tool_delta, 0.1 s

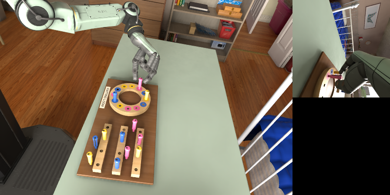R 44 499 610, -22 71 -67, 91 -10 -40, 11, tips 19 34 149, 21 76 150, 8 53 79, -14 50 72. Camera 582, 9 70 71, 99 -13 0

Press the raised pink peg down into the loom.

R491499490504513498499t500501500i500501500m500499508r500499506
